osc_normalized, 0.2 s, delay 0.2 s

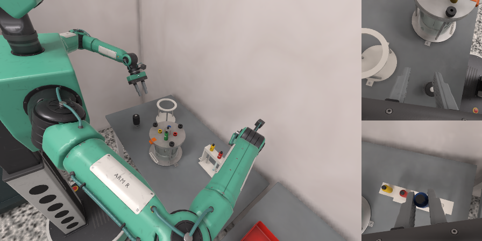R 678 -446 329, 53 29 -80, 48 -88 0, 20. L 487 183 274, 12 -55 -82, -98 -21 -1, 36. Base. Camera 132 -666 895, 47 57 -67, 83 -54 12

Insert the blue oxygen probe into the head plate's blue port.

[-0.104, 0.277, 0.039, 0.000, 0.000, 0.000, 0.79, 0.000, 0.000, 0.000, 0.000, 0.000, 0.000, 0.34, 0.000, 0.000, 0.000]
